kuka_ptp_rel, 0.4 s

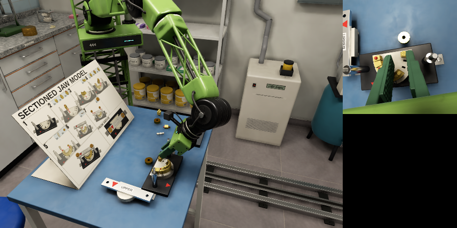R joints -10 72 56 -27 82 145, 1022 66 931, -34 -52 -78, -83 55 0, 22. Torso joints 816. Base. Camera 1601 -105 1513, -77 28 -57, 34 94 -1

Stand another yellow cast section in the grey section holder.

PTP_REL {A1 -0.78, A2 -3.45, A3 4.48, A4 -4.30, A5 -9.21, A6 -11.13}
